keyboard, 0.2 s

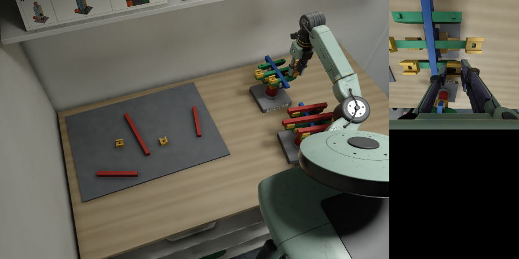R 438 1036 1050, 0 100 0, 94 0 34, 29. Base. Camera 1250, 1 81 58, 100 -1 0

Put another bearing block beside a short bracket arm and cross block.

> f3 x29
